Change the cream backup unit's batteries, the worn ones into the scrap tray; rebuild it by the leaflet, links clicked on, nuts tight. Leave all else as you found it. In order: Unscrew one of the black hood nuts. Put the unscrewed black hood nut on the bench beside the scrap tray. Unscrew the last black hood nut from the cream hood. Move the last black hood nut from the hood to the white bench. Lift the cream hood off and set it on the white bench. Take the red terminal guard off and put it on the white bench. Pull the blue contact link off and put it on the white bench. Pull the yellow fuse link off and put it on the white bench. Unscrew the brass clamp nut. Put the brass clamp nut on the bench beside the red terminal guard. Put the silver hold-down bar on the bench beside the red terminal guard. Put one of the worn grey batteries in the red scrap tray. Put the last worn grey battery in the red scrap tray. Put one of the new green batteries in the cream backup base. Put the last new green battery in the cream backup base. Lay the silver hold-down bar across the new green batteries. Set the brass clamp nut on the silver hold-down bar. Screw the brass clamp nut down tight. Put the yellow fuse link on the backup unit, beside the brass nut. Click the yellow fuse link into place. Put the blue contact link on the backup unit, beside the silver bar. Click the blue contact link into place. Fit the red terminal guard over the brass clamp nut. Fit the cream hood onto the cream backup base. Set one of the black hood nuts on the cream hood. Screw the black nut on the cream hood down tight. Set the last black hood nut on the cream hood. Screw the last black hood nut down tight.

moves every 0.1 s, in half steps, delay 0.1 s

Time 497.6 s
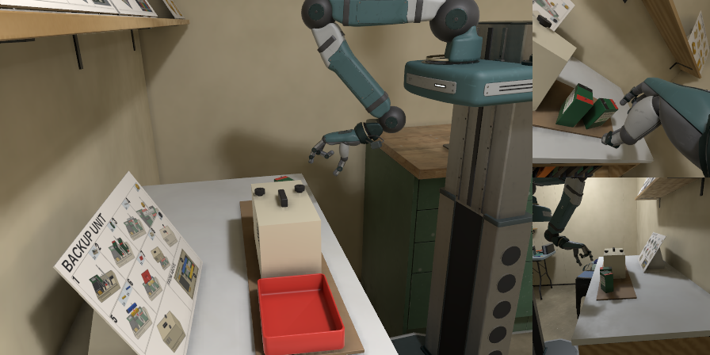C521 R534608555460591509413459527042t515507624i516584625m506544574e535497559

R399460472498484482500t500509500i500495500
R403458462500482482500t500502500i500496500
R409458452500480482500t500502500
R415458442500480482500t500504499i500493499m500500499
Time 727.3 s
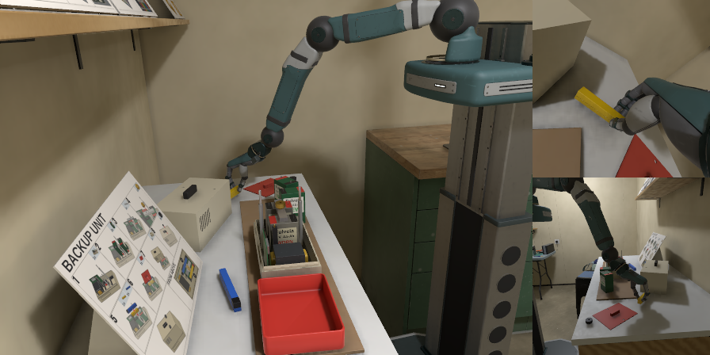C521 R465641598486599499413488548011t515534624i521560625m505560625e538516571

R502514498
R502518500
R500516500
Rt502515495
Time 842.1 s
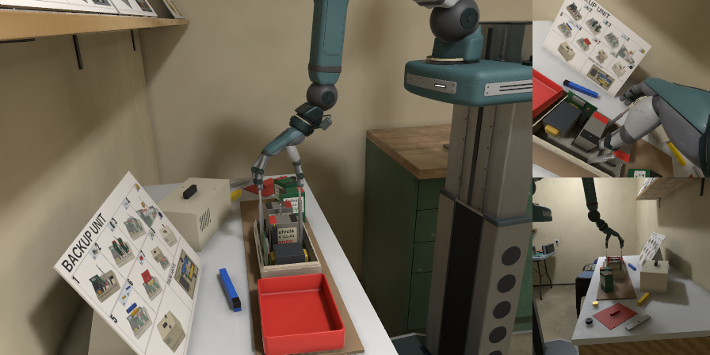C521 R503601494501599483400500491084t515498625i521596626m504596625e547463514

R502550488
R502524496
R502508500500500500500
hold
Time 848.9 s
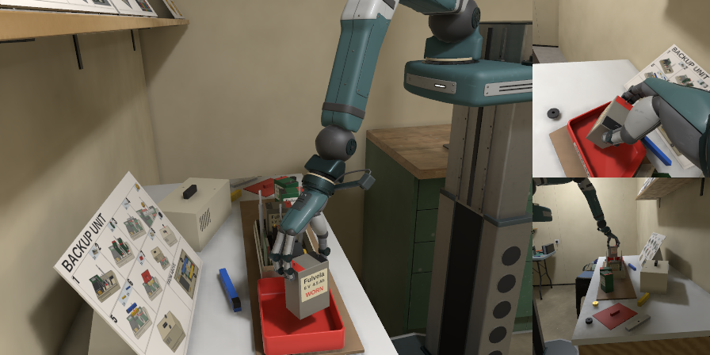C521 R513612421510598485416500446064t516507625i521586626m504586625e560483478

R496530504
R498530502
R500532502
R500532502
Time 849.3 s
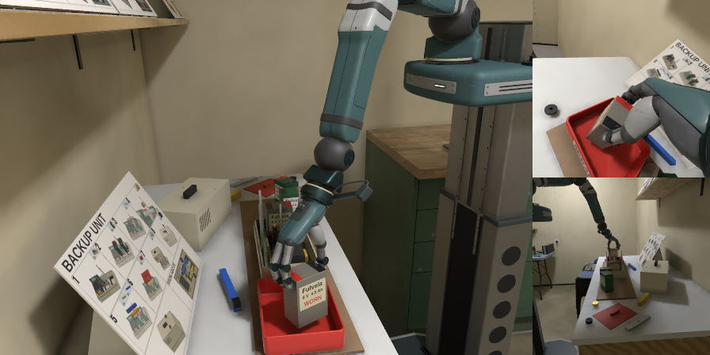C521 R512618421510598485416500446064t516507625i521586625m504586625e558488477

R500530502
R500524502
R500512502t501534494
R502504504500500500500
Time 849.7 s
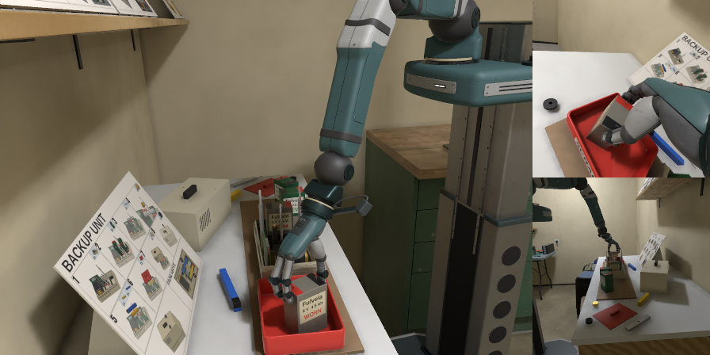C521 R512625421510598485416500446064t516507625i521586625m504586625e557495476

hold
hold
R500496500
hold
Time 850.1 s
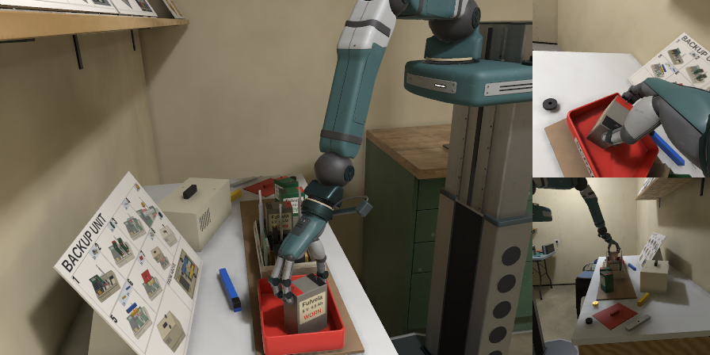C521 R512625421509598485416500446064t516507625i521586625m504586625e557495476

hold
hold
R500496502
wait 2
R500496500
hold
R500500500t500518499i500489500m500494500
Rt501500500i500500501m500499500
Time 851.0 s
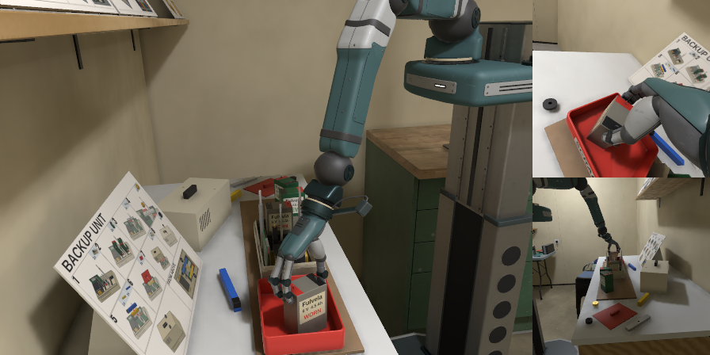C521 R512625421510598485416500446064t516507625i521586625m504586625e557494476

Rt500498500i500502500m500502500
Rt500496500i500504500m500504500
Rt500491500i500509500m500510500
Rt499492500i500508500m500508500
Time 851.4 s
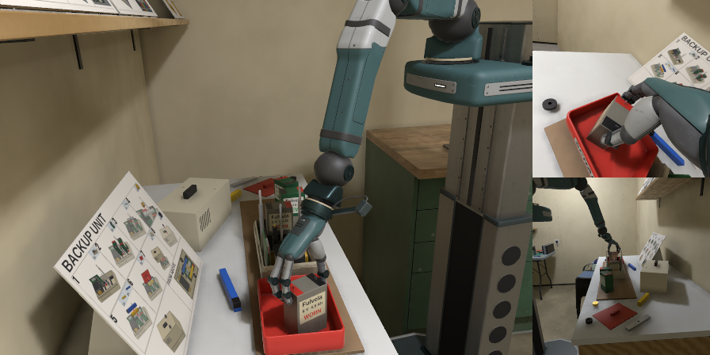C521 R512625421509598485416500446072t516503625i521589626m504589625e557495476

Rt499496500
hold
Rt500501500
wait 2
R502486500
R500468502
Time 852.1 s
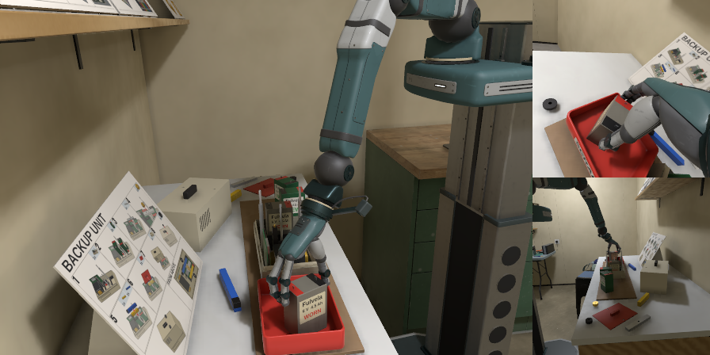C521 R512625421510598485416500446084t515497625i521596626m504596625e557495476

R500438508
R498418522500502500500
R495414548502504502500
R492424576504506502500
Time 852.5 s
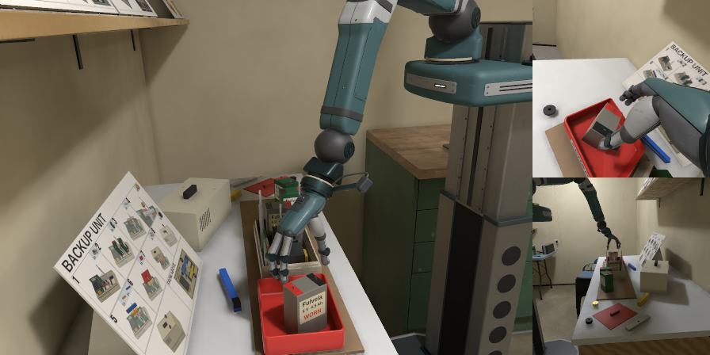C521 R512611424509598485415499447084t515497625i521596626m504596625e559484478

R490440594504510502500
R488452604504512502500
R486462608506512502500
R486466612506514500500
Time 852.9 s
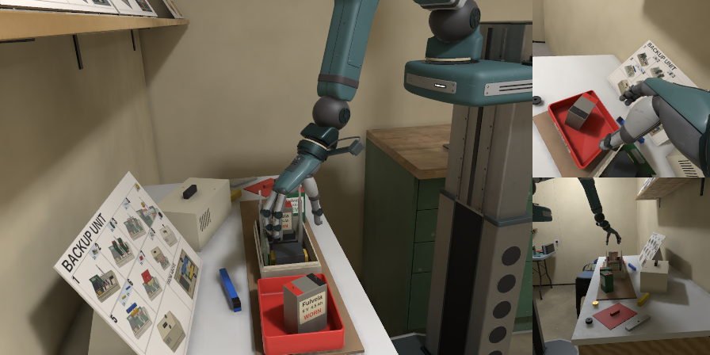C521 R510599443506599487412499453084t515497625i521596626m504596625e558469488

R486468614506514500500
R484470614506516502500
R484472614506516502500
R484474614506516502500
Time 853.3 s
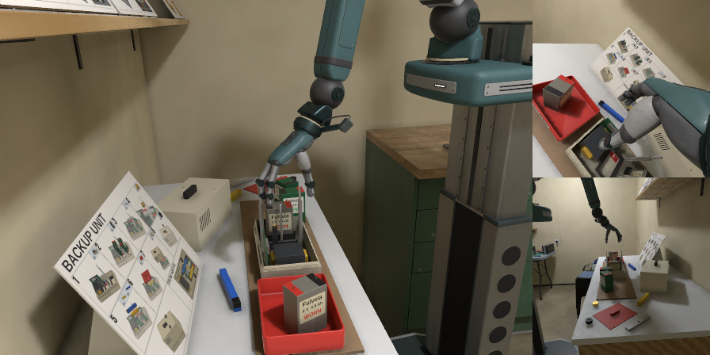C521 R507593466504599489407499462084t515497625i521596626m504596625e557459500

R484480616506518502500
R485488618506520502500
R485502618506520500500
R484518616506520500500
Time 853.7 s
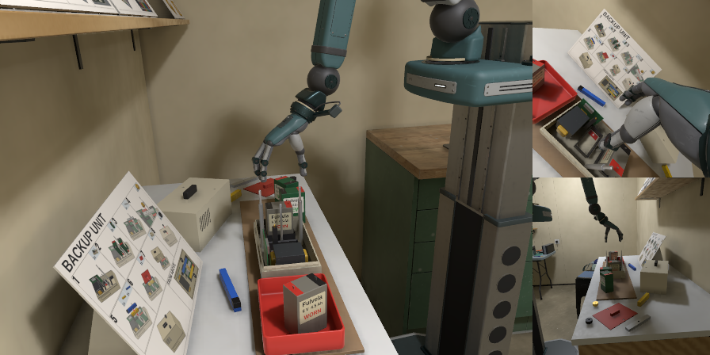C521 R505589489501600492403499474084t515497625i521596626m504596625e556453512

R486544606506518500500
R488568590504516500500
R491586566504512500500
R493592544
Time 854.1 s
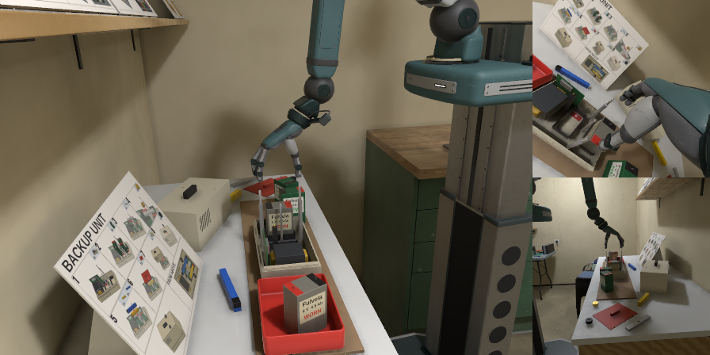C521 R502599508501600495401500486084t515497625i521596626m504596625e549459521

R497576524502502502500
R500552512
R500526504
R500510502500500500500
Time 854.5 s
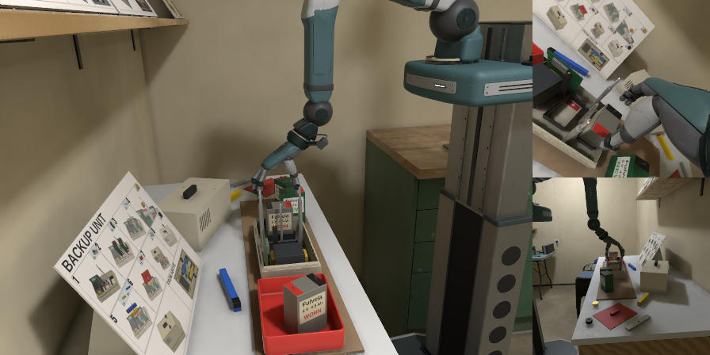C521 R502613512500600496401500488084t515497625i521596626m504596625e540472523

hold
hold
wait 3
R502510498
R502522498498502500500
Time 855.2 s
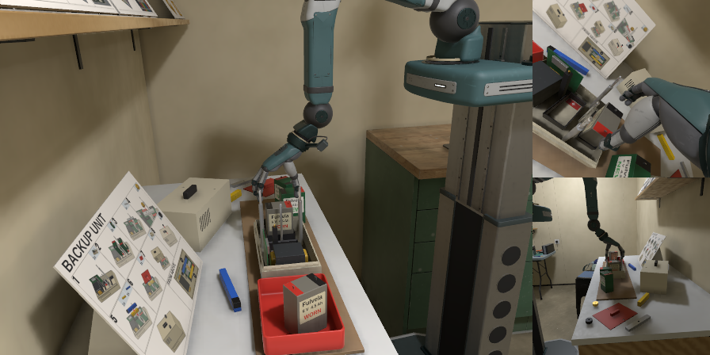C521 R502614512500600496401500488084t515497625i521596626m504596625e540474523

R500534498
R500538498
R500534500
R500526500
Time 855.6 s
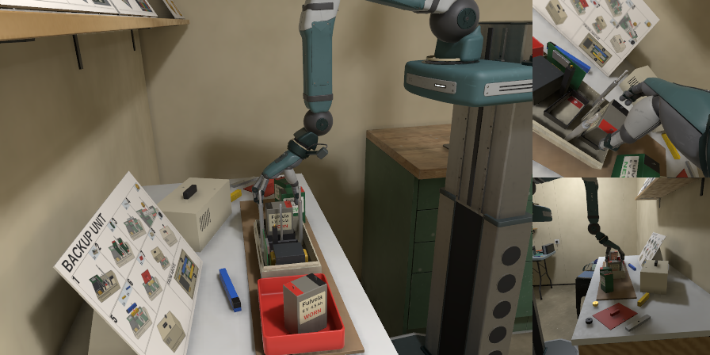C521 R502620512500600495401500489084t515497625i521596626m504596625e537479523

R500516500
R500506500
hold
hold
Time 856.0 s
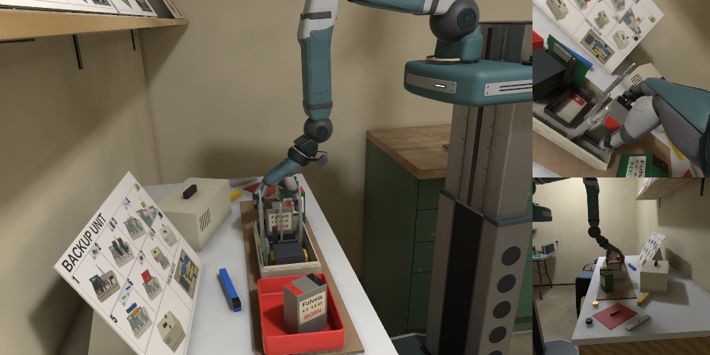C521 R502623512500600495401500489084t515497625i521596626m504596625e536483522

Rt500504500i500496500m500495501
Rm500495501
Rm500495500
Rt500503500i500497500m500496500
Rt500503500i500497500m500495500
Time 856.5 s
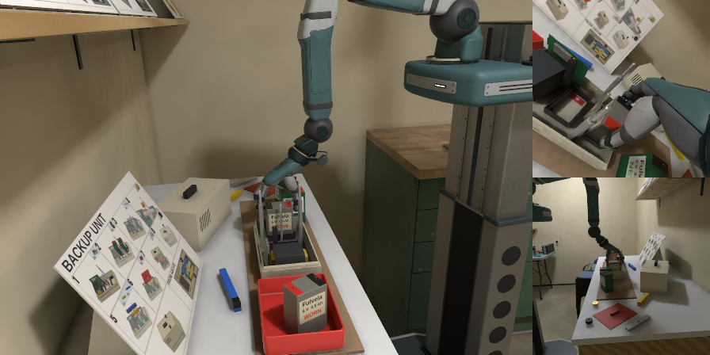C521 R502623512500600495401500489076t516501625i521592626m504591626e536483522

Rt500503500i500497500m500495500
Rt500503500i500497500m500500499
Rt500503500i500497500
Rt500503500i500497500m500501500
Rt500499500i500501500
Rt500510500i500493500m500495500
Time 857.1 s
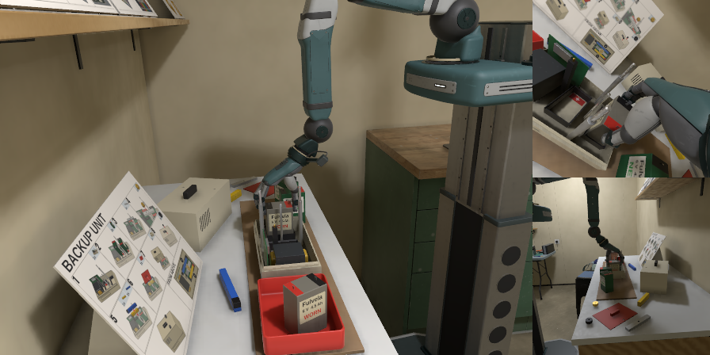C521 R502623512500600495401500489068t516506625i521588626m504589625e536483522

Rt501523498i500485499m500491499
Rt502533495i499478498m500488498
hold
Rt502533494i499477497m501486498
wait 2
Rm500487498
hold
R502488500
R502470500
R500440500
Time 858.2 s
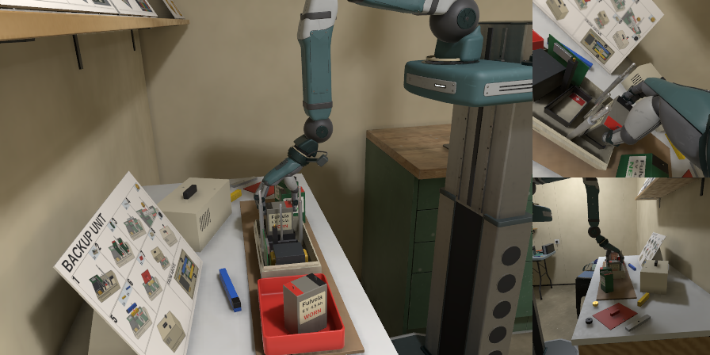C521 R502623512501600495401500489064t515508625i521586625m504587625e536483522

R500410500
R500384500
R500376496500498500500
R500374490
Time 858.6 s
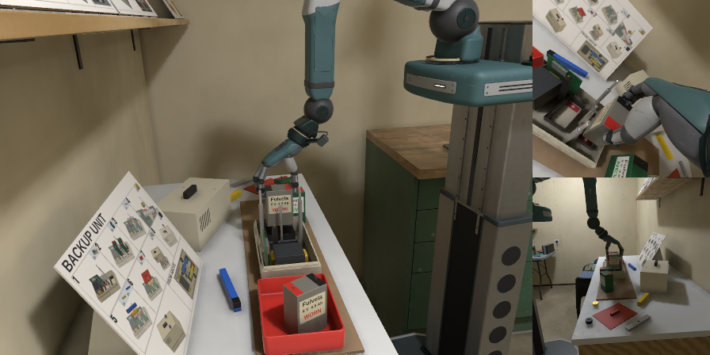C521 R502607512500600495401500489064t516508625i521586625m504587625e543468523

R502376482500496500500
R501382466500492500500
R503392448500486500500
R504420426500482498500
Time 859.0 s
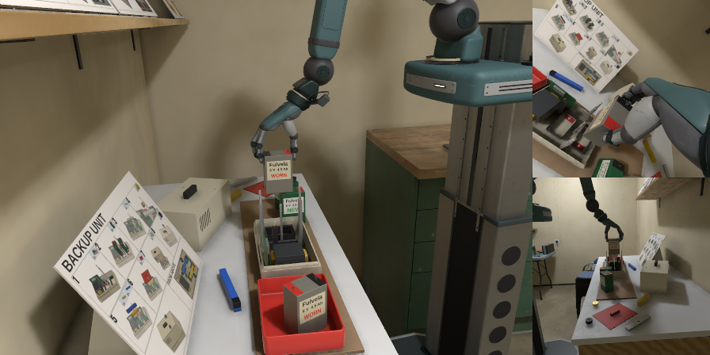C521 R502583508500600495401499486064t516508625i521586625m504587625e558448524

R506458402500478498500
R504502388500476500500
R504536388500476500500
R506558392500478500500
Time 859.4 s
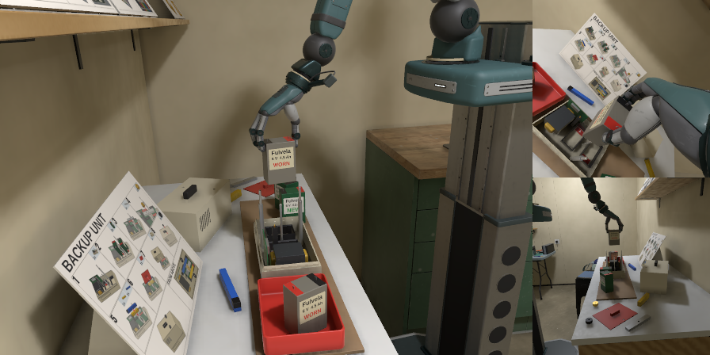C521 R503574491501600496404500472064t516508625i521586625m504587625e566443518

R508564396498478500500
R508566398498480502500
R508568400498480502500
R508568400498482500500
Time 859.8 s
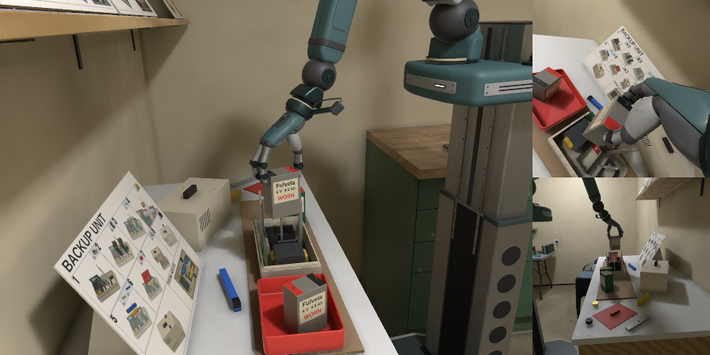C521 R504587470502600496410500457064t516508625i521586625m504587625e559454505

R508568400498482500500
R508566402498484500500
R508564406498484502500
R506554420498486502500
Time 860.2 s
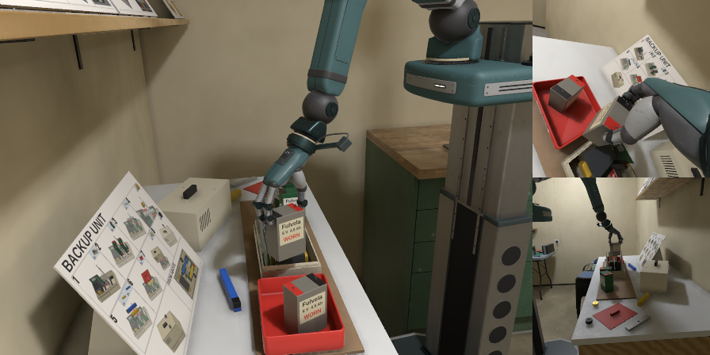C521 R505602450503600497416501446064t516508625i521586625m504587625e555469492

R505538442498490502500
R503520466
R502504486498498500500t501534494
hold
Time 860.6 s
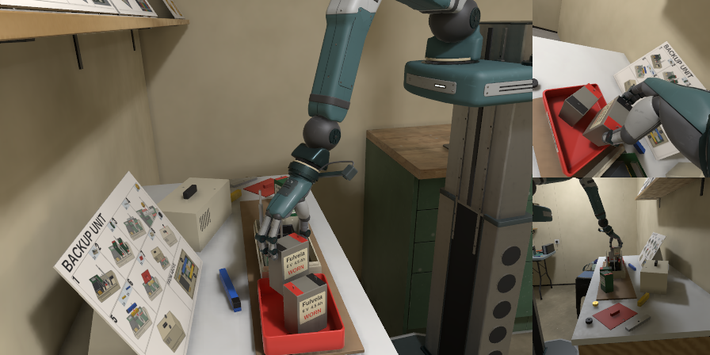C521 R506611438503600497420500440064t516508625i521586625m504587625e555479485

hold
hold
hold
hold
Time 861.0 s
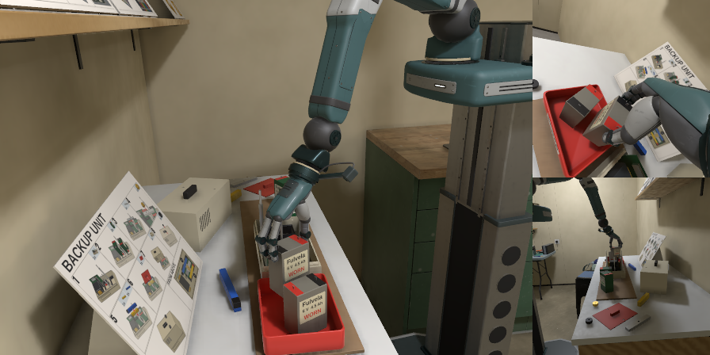C521 R506611437503600496420500440064t515508625i521586625m504587625e555480485

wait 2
R498508502500500500500
R498522502
R498530502
R498530500
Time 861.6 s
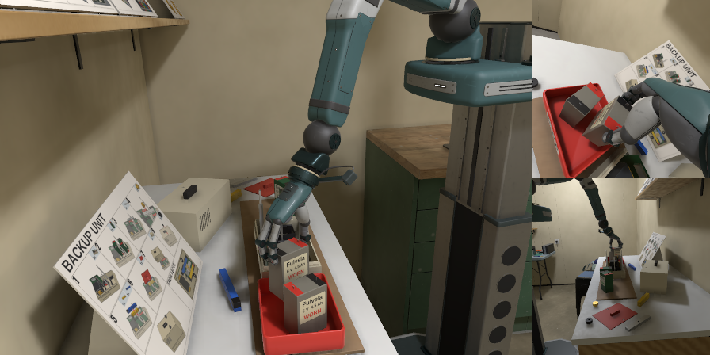C521 R506614437503600496420500440064t515508625i521586625m504587625e554482484

R500532500
R502532502
R502528502
R502524502
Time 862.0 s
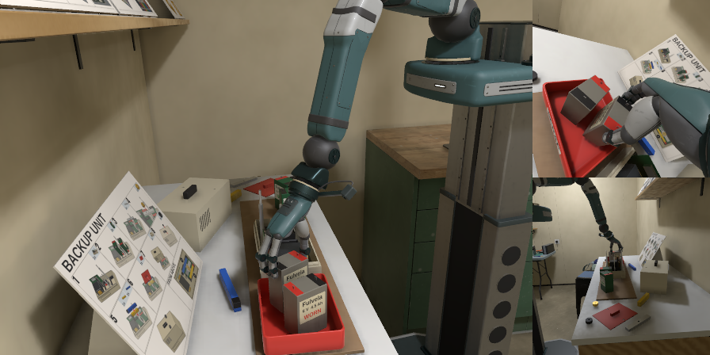C521 R505622437503600496420500440064t515508625i521586625m504587625e553489483

R500512500
hold
hold
R500496500
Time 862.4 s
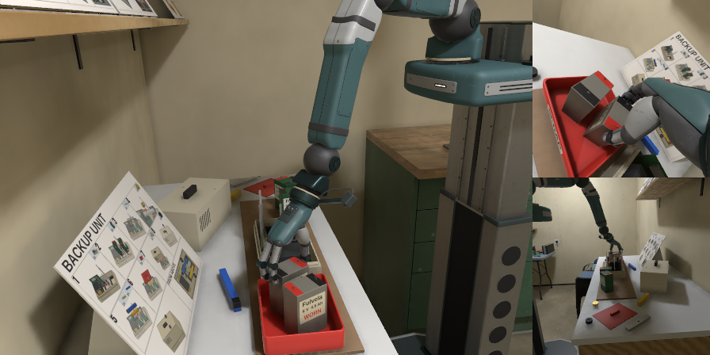C521 R506625437503600496420500440064t515507625i521586625m504586625e552492482

R500496500
hold
hold
R500496500
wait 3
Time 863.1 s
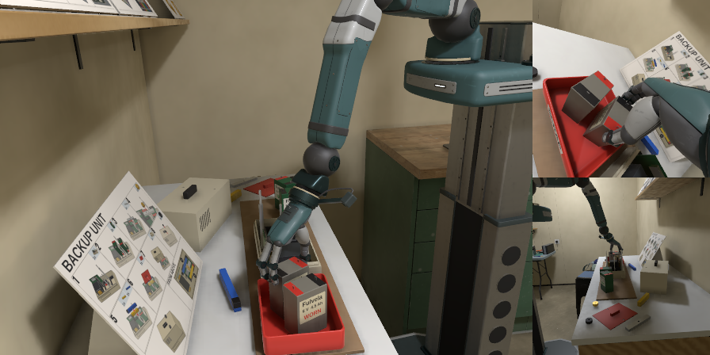C521 R505625437503600496420500440064t515507625i521586625m504586625e552491482

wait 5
R500500500t500519498i500488499m500493499
Rt500502500i500499500m500499500
Rt500498500i500502500m500502500
Rt500497500i500504500m500504500
Rt500491500i500509500m500509500
Rt500490500i500509500m500509500
Rt500495500i500505500m500505500
